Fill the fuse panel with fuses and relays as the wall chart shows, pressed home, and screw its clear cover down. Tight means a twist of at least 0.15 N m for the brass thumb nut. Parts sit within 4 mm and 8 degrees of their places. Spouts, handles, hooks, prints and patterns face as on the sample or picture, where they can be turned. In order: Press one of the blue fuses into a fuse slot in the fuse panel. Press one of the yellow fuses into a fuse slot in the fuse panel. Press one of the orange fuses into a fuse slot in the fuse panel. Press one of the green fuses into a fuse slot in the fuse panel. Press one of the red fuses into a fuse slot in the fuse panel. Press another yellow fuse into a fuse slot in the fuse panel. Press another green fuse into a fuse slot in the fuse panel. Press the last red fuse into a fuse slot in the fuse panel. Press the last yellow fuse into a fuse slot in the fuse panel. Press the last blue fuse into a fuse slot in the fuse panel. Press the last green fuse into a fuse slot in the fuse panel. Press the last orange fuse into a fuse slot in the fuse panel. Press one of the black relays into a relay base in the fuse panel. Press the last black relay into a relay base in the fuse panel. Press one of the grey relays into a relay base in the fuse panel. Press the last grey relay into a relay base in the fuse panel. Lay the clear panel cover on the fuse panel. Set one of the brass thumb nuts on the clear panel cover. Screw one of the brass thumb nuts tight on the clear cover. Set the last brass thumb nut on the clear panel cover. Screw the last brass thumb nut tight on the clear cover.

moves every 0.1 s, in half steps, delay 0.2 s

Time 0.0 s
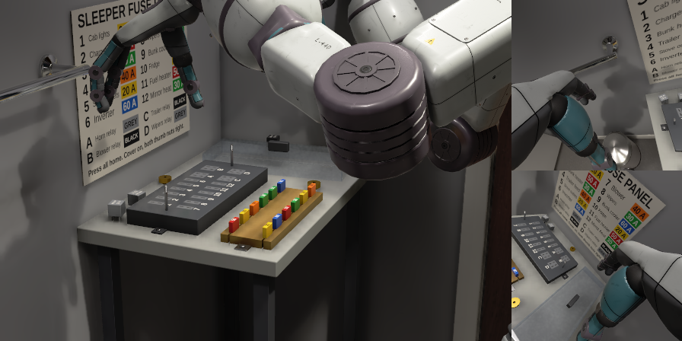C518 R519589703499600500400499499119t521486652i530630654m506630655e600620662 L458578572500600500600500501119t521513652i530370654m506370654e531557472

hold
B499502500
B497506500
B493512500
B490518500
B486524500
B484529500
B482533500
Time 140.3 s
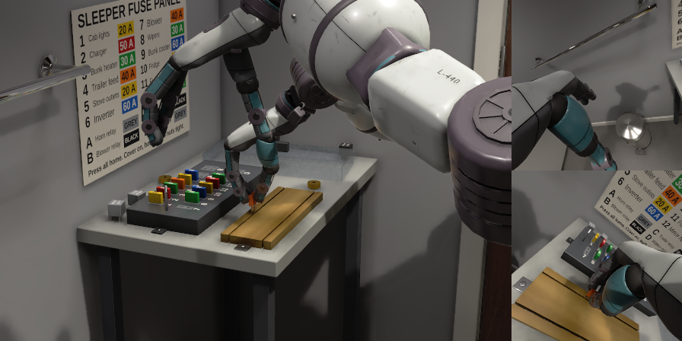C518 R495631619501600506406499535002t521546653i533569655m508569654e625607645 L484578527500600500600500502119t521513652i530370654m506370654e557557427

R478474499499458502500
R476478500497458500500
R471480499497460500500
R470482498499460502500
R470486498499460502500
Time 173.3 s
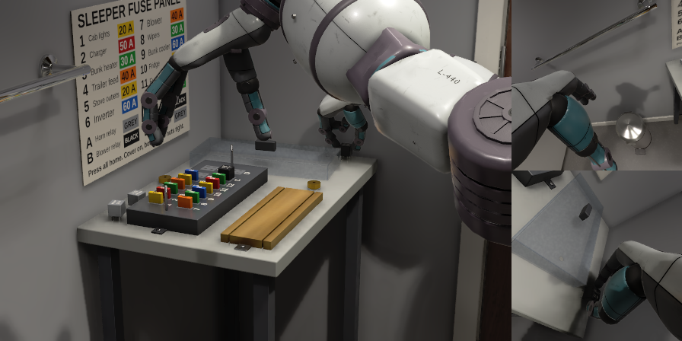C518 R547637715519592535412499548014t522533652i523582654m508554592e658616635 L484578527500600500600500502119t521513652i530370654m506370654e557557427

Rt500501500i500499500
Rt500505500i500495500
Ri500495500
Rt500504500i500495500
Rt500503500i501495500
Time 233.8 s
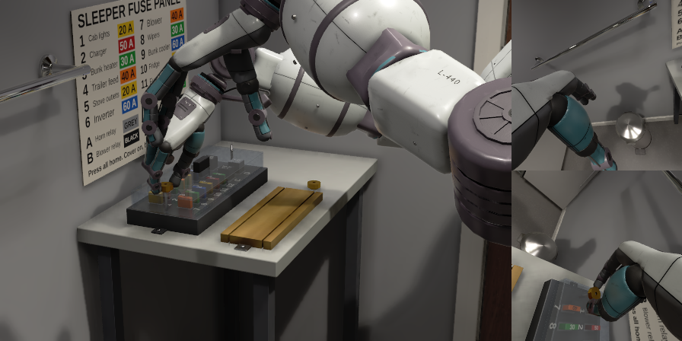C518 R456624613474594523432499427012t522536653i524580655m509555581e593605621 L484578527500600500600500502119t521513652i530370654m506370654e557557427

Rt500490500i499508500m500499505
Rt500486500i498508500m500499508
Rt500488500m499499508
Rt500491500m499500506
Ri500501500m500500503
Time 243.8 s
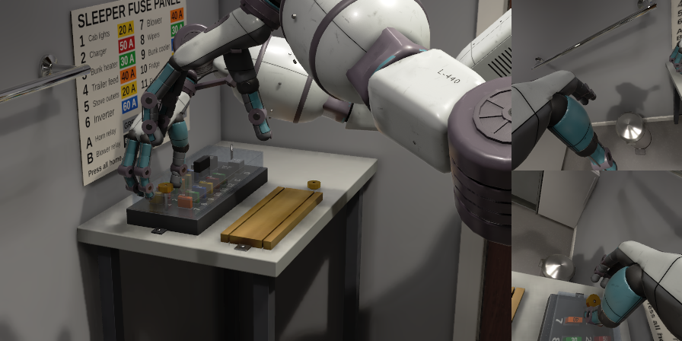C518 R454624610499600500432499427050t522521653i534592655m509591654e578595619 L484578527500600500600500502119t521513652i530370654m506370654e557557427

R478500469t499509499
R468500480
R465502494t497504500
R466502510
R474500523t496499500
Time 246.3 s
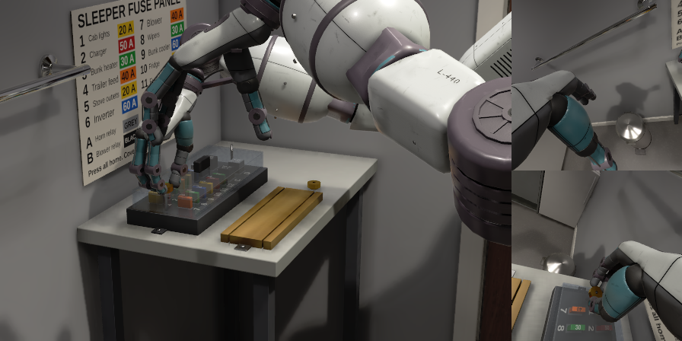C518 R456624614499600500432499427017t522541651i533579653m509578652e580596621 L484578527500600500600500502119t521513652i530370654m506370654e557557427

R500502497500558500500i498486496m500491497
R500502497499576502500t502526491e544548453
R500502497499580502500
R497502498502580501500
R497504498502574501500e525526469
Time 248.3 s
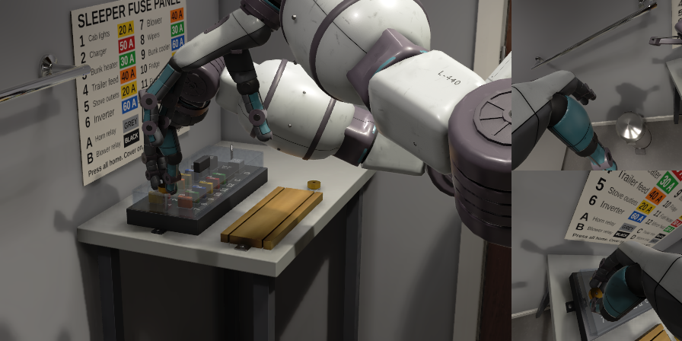C518 R456624612498600499457501590017t518540652i533577654m509578653e580603580 L483578526500600500600500502119t521513652i530370654m506370654e557557427

R500502507
Rt505514496i499495498m500494498
Rt499500500i499500500m500501500
Ri499501500
Rt500501500i499501500m500501500
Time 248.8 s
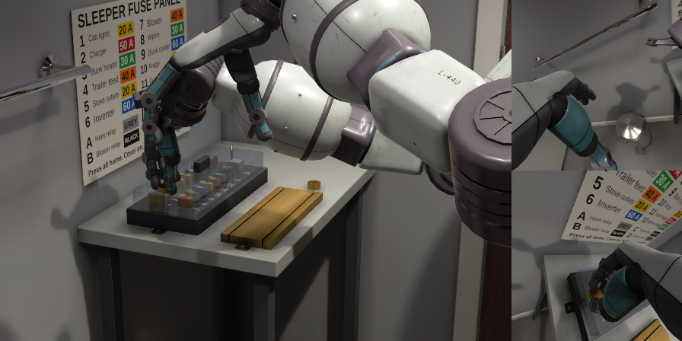C518 R456624613499600500457500590017t518539652i534576654m509578653e580603580 L484578527500600500600500502119t521513652i530370654m506370654e557557427

Rt500501499i500502500m500502500
Ri500502500
Rt500497499i500505500m500505500
Rt502494501i500506501m500506501
Rt504493501i500506501m500504501
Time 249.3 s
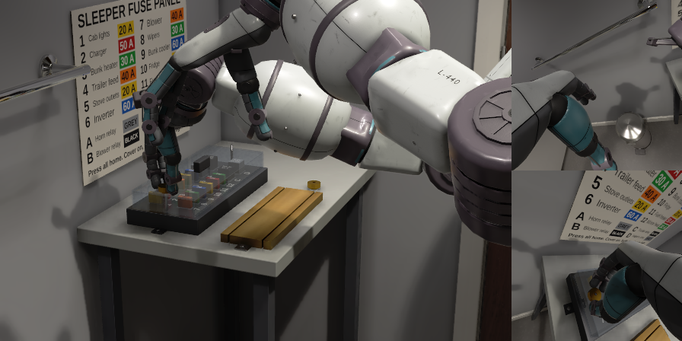C518 R456624613499600500458500591023t517536652i533579654m509580653e580603580 L484578527500600500600500502119t521513652i530370654m506370654e557557427

Rt503496501m500502501
Rt502499500i501502500
hold
R500500500500476500500
R500502500500436500500
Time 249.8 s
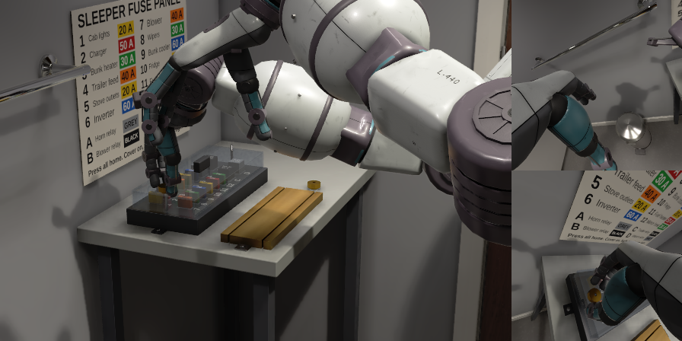C518 R456624613499600500458499591036t521529653i533586655m509586655e580603580 L484578527500600500600500502119t521513652i530370654m506370654e557557427

R502502501500402500500
R503502502497388500500e549526599
R500502503497386500500
R499502502497386500500t500500501
R500502500497386500500
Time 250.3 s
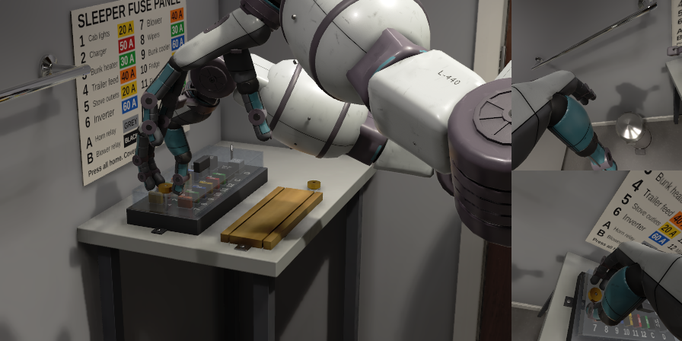C518 R456624613500600501416499554036t521530653i534586654m509586655e588608593 L484578527500600500600500502119t521513652i530370654m506370654e557557427

R502502501496388499500
R500502503496388499500
R499502504496386499500e449438572
R498502506494410501500t499504500i500497500m500496500
R498500503494452501500t499506500i500495500m500495500
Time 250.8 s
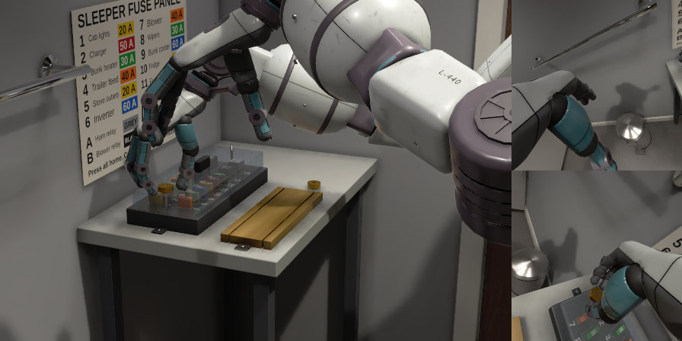C518 R456624613500600502408501460035t522530653i534586654m509586655e587602619 L484578527500600500600500502119t521513652i530370654m506370654e557557427

Rm500495500
Rt499505500i500495500m500495500
R500502500t499505500i500495500m500495500
Rt500506500i500495500m500495500
Rt500501500i500498500m500498500
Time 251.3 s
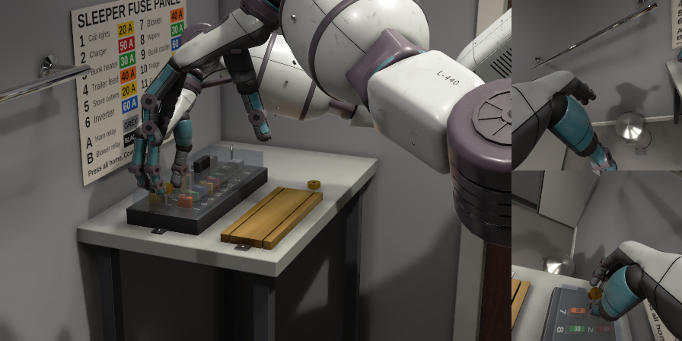C518 R456624613499600500432499427024t522536654i534581654m509580655e580595625 L484578527500600500600500502119t521513652i530370654m506370654e557557427

Rt501512496i499496498m500495497
Rt502523492i498490497m499490495
Rt503531488i497486495m499487494
R500502500500520500500
R498502499500558500500m499486494
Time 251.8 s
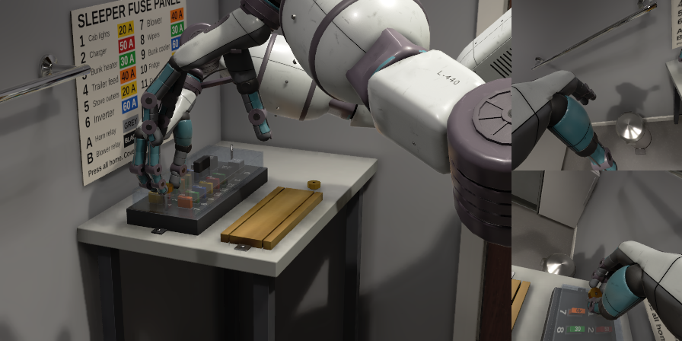C518 R456624613499600500431499427017t521539653i534577654m509576654e580595625 L484578527500600500600500502119t521513652i530370654m506370654e557557427

R498502499500588500500
R497502500502600501500t507529489e547556438
R496500502502582501500
R497500500500546503500t513529490
R497500500
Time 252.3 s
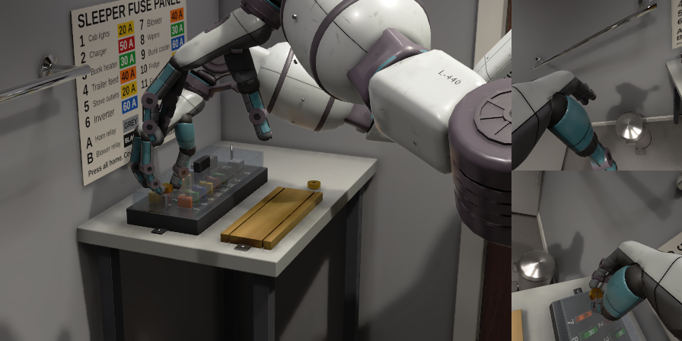C518 R456624613500600499405500469016t514540652i534575654m508577654e588603618 L484578527500600500600500502119t521513652i530370654m506370654e557557427

hold
Rt515529490
R497500500503508500500
R497500500501544498500t516530489
R497500500500576500500
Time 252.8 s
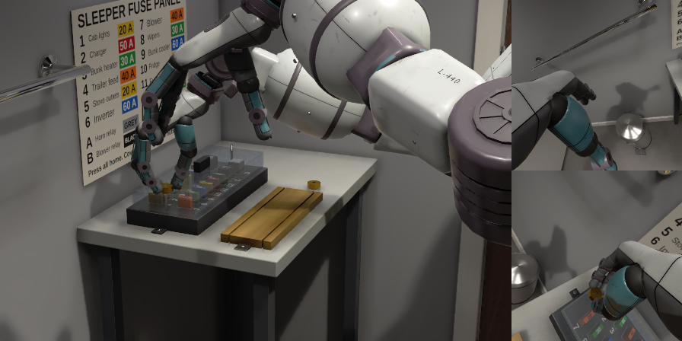C518 R456624613499600499401499488014t514541652i534575654m508575654e590606614 L484577527500600500600500502119t521513652i530370654m506370654e557557427

R498500499502564501500
R497500500503532502500
R498500503t515529489i497487496
hold
hold
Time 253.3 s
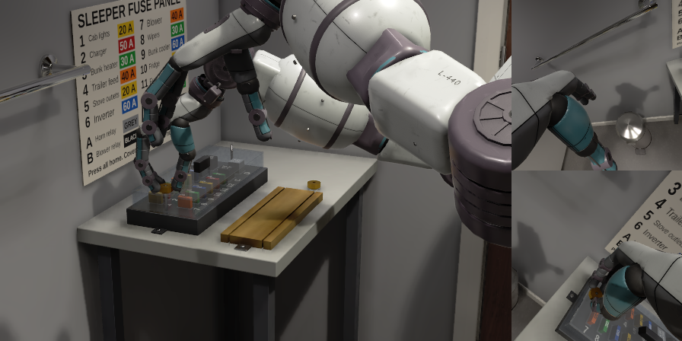C518 R456624613499600500403499525014t516541652i534575654m508575654e591609604 L484578526500600500600500502119t521513652i530370654m506370654e557557427

Rt508515496i498494498m500493497
Rt499500500i500500499m500499500
Ri500501500m500501500
Rt501500500
Rt501500500i500501500m500501500
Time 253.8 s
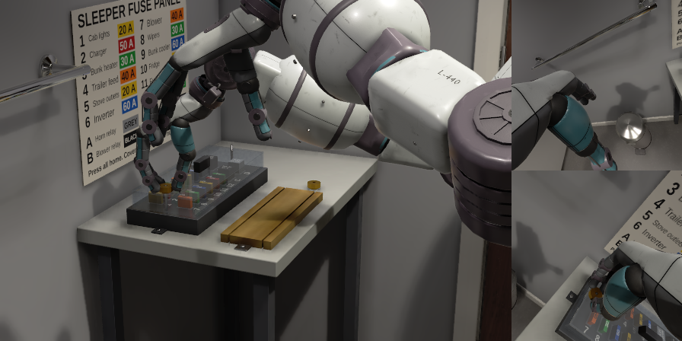C518 R456624613498600500403499525016t516539653i534575654m508576654e591609603 L484578527500600500600500502119t521513652i530370654m506370654e557557427

Ri500501500m500501500
Rt501496500i499505500m500505500
Rt503491500i499510500m500509500
Rt505487500i499511500m501510500
Rt506488500i500506500
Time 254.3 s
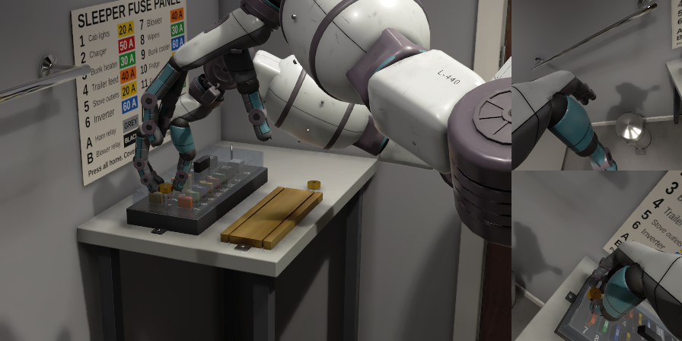C518 R456624613498600500404499526021t516537653i535579654m508578654e591609603 L484578527500600500600500502119t521513652i530370654m506370654e557557427

Rt505492500i500501500
hold
hold
Rt500501500
R503492500t498504500
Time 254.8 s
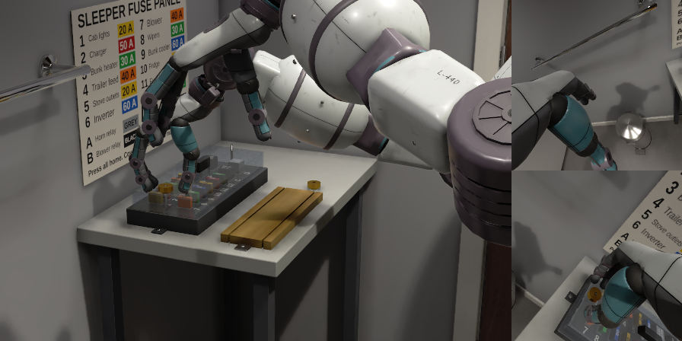C518 R456624613498600500404499526045t523523653i534588654m509588654e591609603 L484578527500600500600500502119t521513652i530370654m506370654e557557427

R507476500500498500500t498505500e501494530
R526466511t499502500m500499500e514496549
R554468531t500505500i499498500m500497500e536508550
R578482549498500499500t499500500i500501500m500501500
R589492561
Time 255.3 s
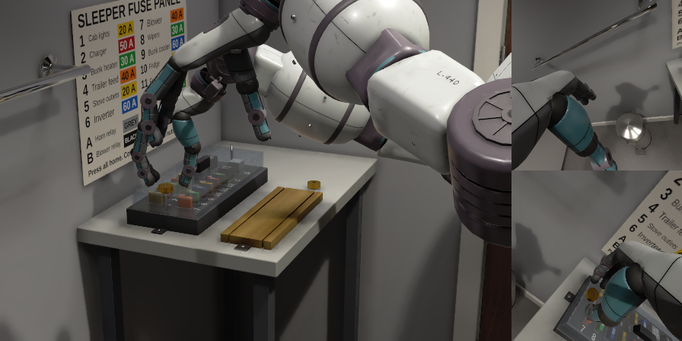C518 R458620614498600501403498526041t522527653i534588654m509588654e592608608 L483578527500600500600500502119t521513652i530370654m506370654e557557427

R592498571498498499500
R592504571498496499500
R593510574500494497500
R591512575500494497500
R591514575498492499500
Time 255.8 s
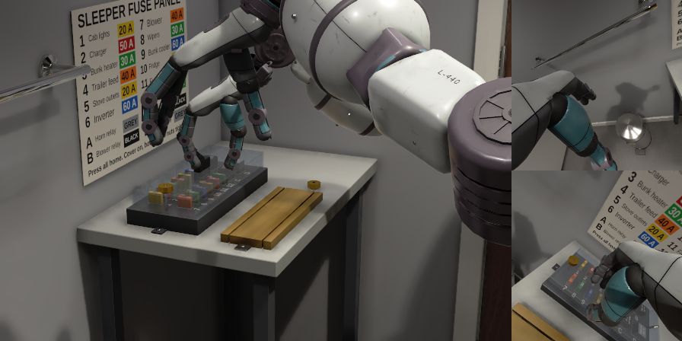C518 R482618630498600500403498524042t521527653i534589654m509589654e613614622 L484578527500600500600500502119t521513652i530370654m506370654e557557427

R590518574500492500500
R588520573501492498500
R587524574501494498500
R584528575500494497500
R583534574498494499500
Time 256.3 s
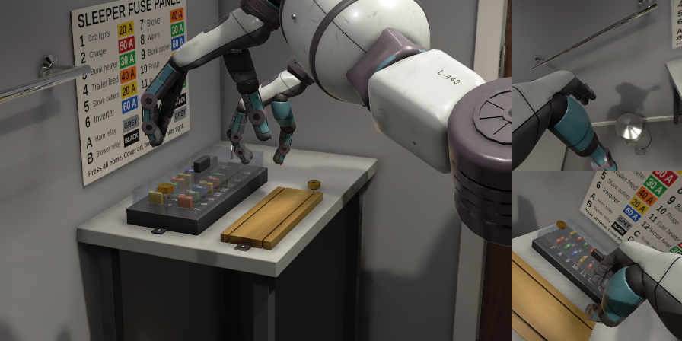C518 R504622649498600500402498517042t521527653i534589654m509589654e636616633 L484578527500600500600500502119t521513652i530370654m506370654e557557427

R576536569e577496516
R571540563e570498508
R556536550e554498504
R539530535501500498500
R519516521
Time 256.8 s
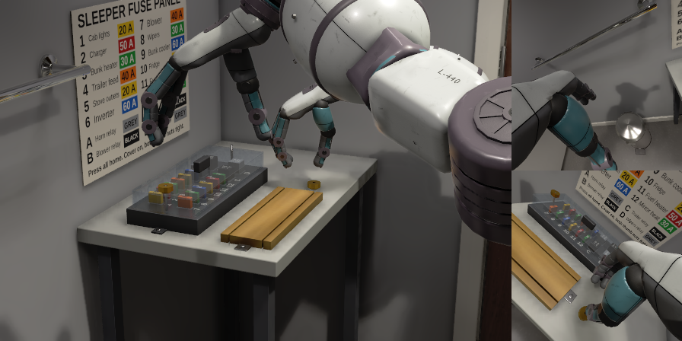C518 R522630665498600499401498514042t521527653i534589654m509589654e652615637 L484577527500600500600500502119t521513652i530370654m506370654e557557427

hold
hold
hold
hold
R498508489
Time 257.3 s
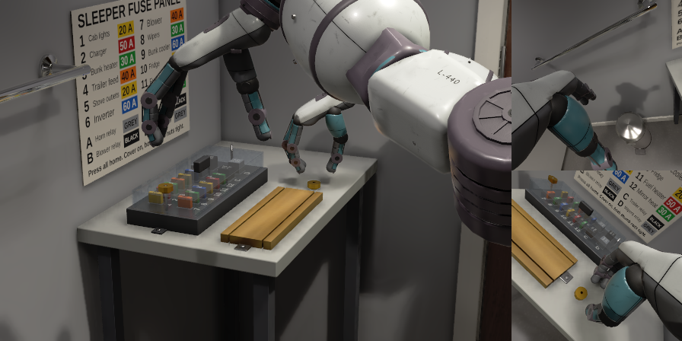C518 R527635671499600500401499514042t521527653i534589654m509589654e658614638 L484578527500600500600500502119t521513652i530370654m506370654e557557427

R496514478
R495522472
R497522476m500499500
R499524484m500500501
R500522493t500503500i500499500m500499500
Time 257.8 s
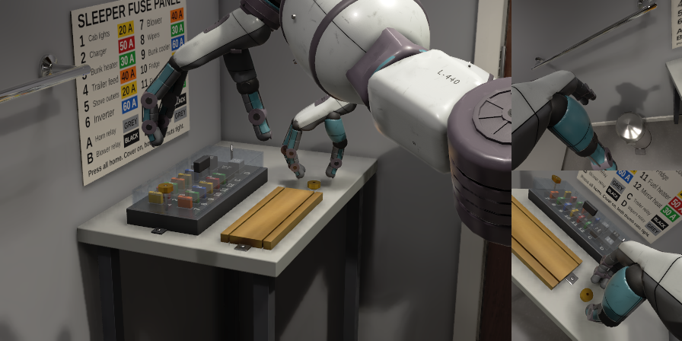C518 R527637667499600500401499514042t521527653i534589654m509589654e658615636 L484578527500600500600500502119t521513652i530370654m506370654e557557427

Rt500500501i500500501m500499500
Rt500503501i500497501m500497500
R500500500t500503500i500498500m500497500
Rt500501500i500498500m500499500
Rt500503500i500495500m500497500
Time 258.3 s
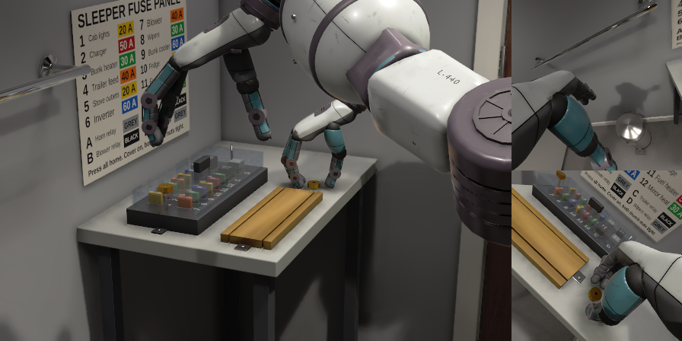C518 R527641665499600500401499514038t521529654i534587655m509587655e659616634 L484578527500600500600500502119t521513652i530370654m506370654e557557427

Rt500505500i500494500m500495500
Ri500493500m500495500
Rt500505500i500494500m500495500
Rt500504500i500494500m500495500
Rt500504500i500493500m500495500
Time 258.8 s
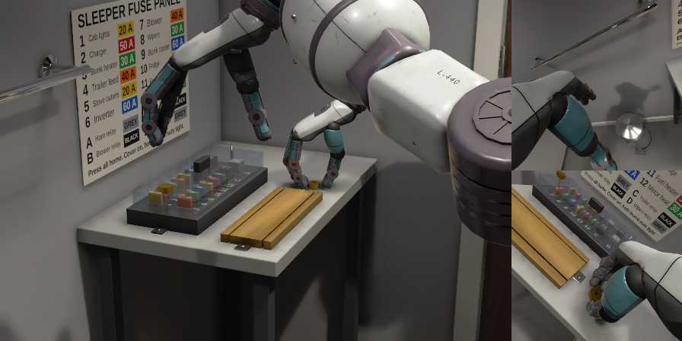C518 R527641665499600500401499514026t521534653i534581655m509582655e659616634 L484578527500600500600500502119t521513652i530370654m506370654e557557427

Rt500499500i500499499m500495500
Rt500504499i499497499m500499499
Rt501509498i499496499m500498499
Rt501513496i499494498m500497498
Rt501510497i499495498
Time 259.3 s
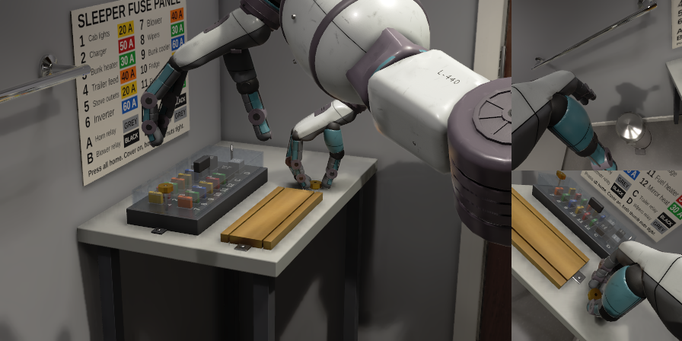C518 R527641665499600500401499514021t521535654i534576655m509576655e659616634 L484578527500600500600500502119t521513652i530370654m506370654e557557427

Rt501509498
Ri499494498
hold
Rt502510498
hold
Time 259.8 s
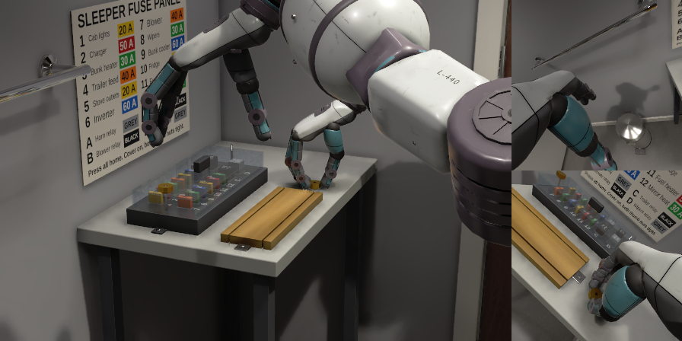C518 R527641665499600500401499514019t521537653i534576655m509577654e659616634 L484578527500600500600500502119t521513652i530370654m506370654e557557427

R500498500
R497484500t502511498
R493466503500498500500t502511497
R481446506500494500500
R467434511500490500500m500496498
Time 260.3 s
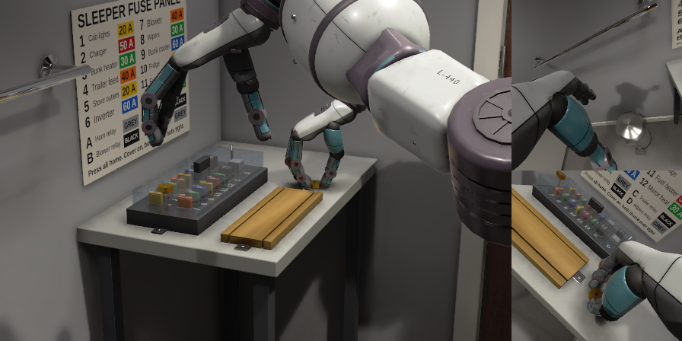C518 R527640665499600500401499514019t521537653i534575655m509577654e659616634 L484578527500600500600500502119t521513652i530370654m506370654e557557427

R446430518500488500500t502512497i499493498m499495498e433476546
R429434523500486500500e415470547
R414446527500484500500
R406458531500484500500m500495498
R402472531500486500500
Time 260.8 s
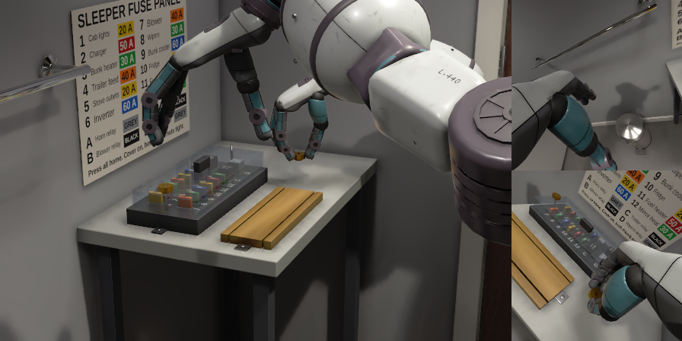C518 R516625668499600500400499506018t521537653i534576655m509577654e646611644 L484578527500600500600500502119t521513652i530370654m506370654e557557427

R402480531499486502500
R410490529499486502500
R421498527499488502500
R443506518500492503500e446480500
R463512510e467492494
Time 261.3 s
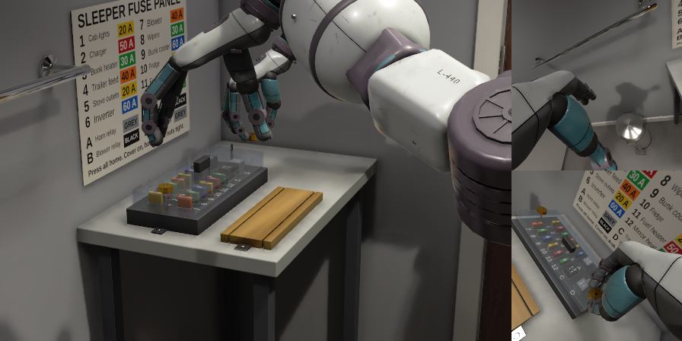C518 R493618676500600500400500492018t521537653i534576655m509577654e622600653 L484578527500600500600500502119t521513652i530370654m506370654e557557427

R483510503502498501500e487500493
hold
hold
hold
hold
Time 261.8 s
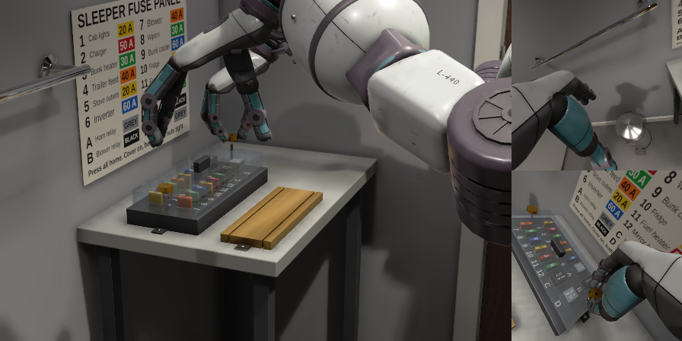C518 R484619679499600500401499488018t521537653i534576655m509577654e613597653 L484578527500600500600500502119t521513652i530370654m506370654e557557427

R500504500499500502500
R500508500
R500512500
R500510500
R500512500
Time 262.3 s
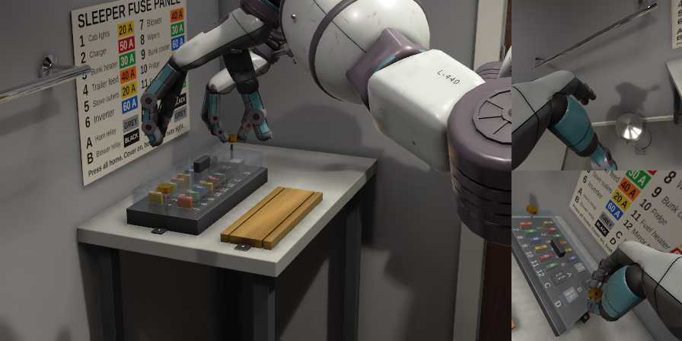C518 R484620679499600499401498488018t521537653i534576655m509577654e614598653 L484578527500600500600500502119t521513652i530370654m506370654e557557427

R500512500
R501510498
hold
hold
hold
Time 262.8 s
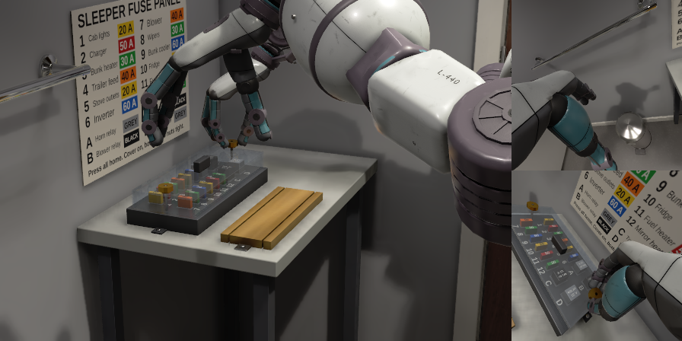C518 R484623678499600499401499488018t521537653i534576655m509577654e614598652 L484578527500600500600500502119t521513652i530370654m506370654e557557427

R500504500
R500510500t501509498i499495499m500496499
R500510500t500503500i500498500m500499500
Rt500499500i500500499m500500499
Ri500501500m500501500
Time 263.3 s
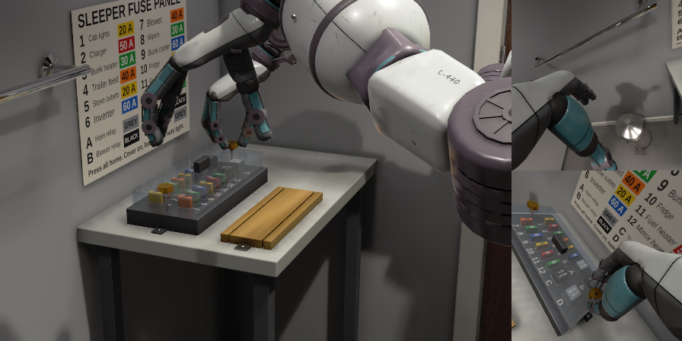C518 R484624678498600499401498488019t521537653i534576655m509577654e614599652 L484578527500600500600500502119t521513652i530370654m506370654e557557427

Rt500499500m500501500
Rt500499500i500501500m500501500
Rt500497500i500503500m500503500
Rt500493500i499509500m500507500
Rt500491500i499511500m500510500
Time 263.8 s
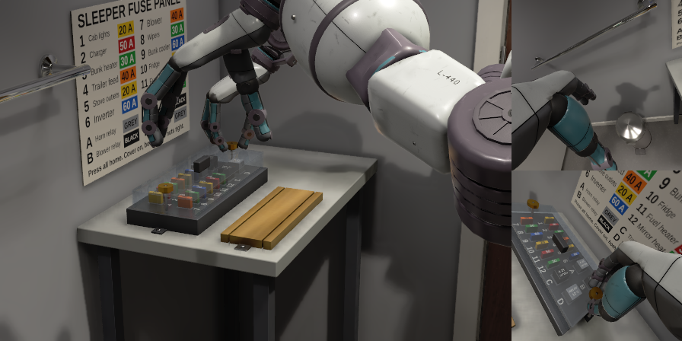C518 R484624678499600499401498488022t521535653i534578655m509579654e614599652 L484578527500600500600500502119t521513652i530370654m506370654e557557427

Rt500491500i500510500m500509500
Rt501495500
Ri500502500
hold
hold
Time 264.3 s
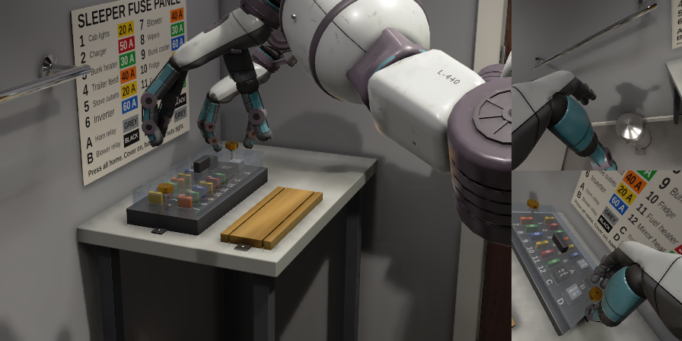C518 R484624678499600499401498488045t521525653i534591655m509590654e614599652 L484578527500600500600500502119t521513652i530370654m506370654e557557427

hold
hold
hold
R500498500
R497498500
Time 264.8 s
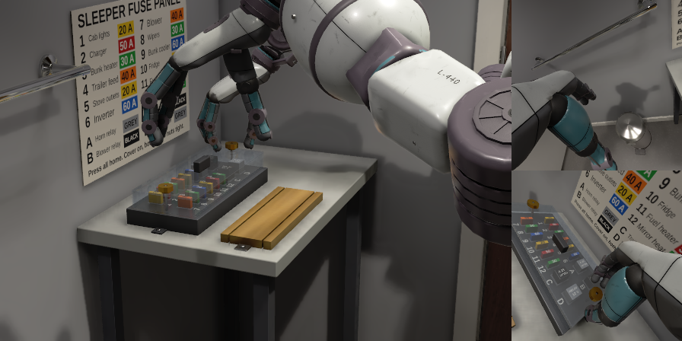C518 R484624678499600499401498488046t522524653i534591655m509591654e614599652 L484578527500600500600500502119t521513652i530370654m506370654e557557427

R486500500
R476502495
R473500483
R477500474
R477500471t500502500
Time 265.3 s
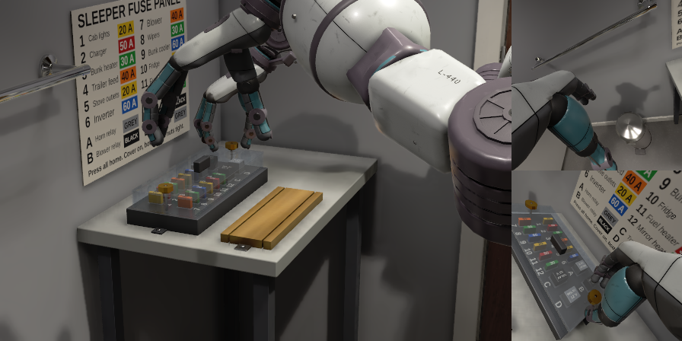C518 R482624678499600499401499488046t522524653i534591655m509591654e612598651 L484578527500600500600500502119t521513652i530370654m506370654e557557427

R470498476t500505499
R464498492t500507499
R464500506t499508499
R469502520t497507499
R478502531
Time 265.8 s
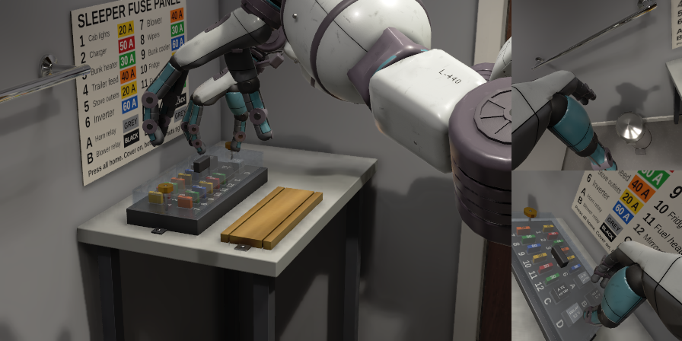C518 R475624673499600499401499488049t524521653i534591655m509591654e606597649 L484577527500600500600500502119t521513652i530370654m506370654e557557427

R492502539t494502500
R506500539t495500500
R520500531t496497500
R528500523t497495501
R534500507t499494501
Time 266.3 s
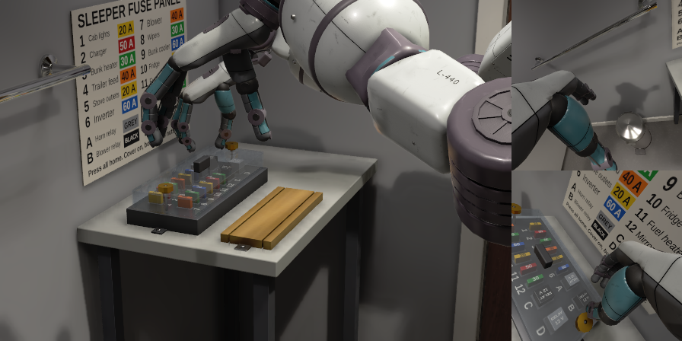C518 R471624679499600499401499488039t521531652i534591655m509591654e602593651 L483578527500600500600500502119t521513652i530370654m506370654e557557427

R535502496t501493501
R530500482t502493501
R523500472t504494501
R508500464t505497501e509516484
R494500464t505500500e494512481
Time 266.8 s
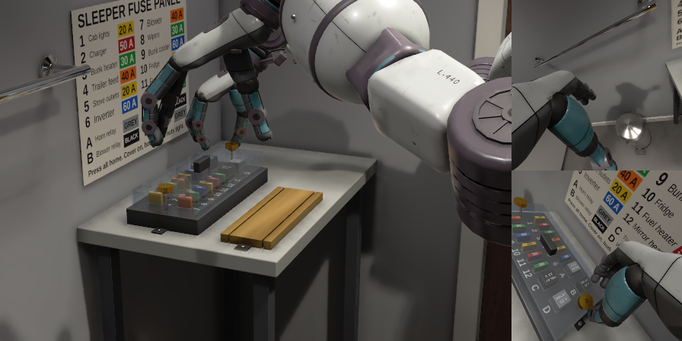C518 R478624681498600500401498488046t517525653i534591655m509591654e609596652 L484578527500600500600500502119t521513652i530370654m506370654e557557427

R479500470t505502500
R471502479t504504500
R464500492t502506500
R464500506t500507499
R469500520t498507499
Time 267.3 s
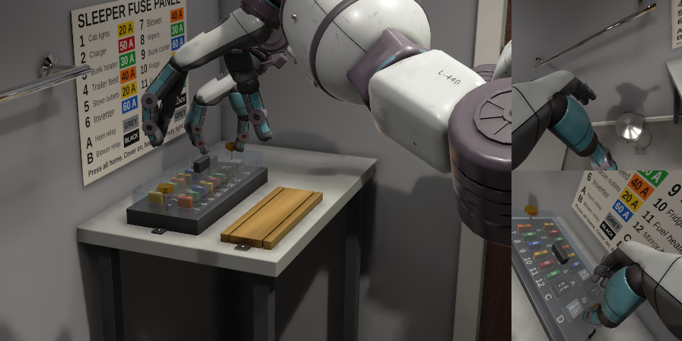C518 R477624673499600499401499488051t523519654i534591655m509591654e608598649 L484578527500600500600500502119t521513652i530370654m506370654e557557427

R479502529t496505499
R493500537t495502499
R508500537t495500500
R520500534t495497500
R530502524t496494501
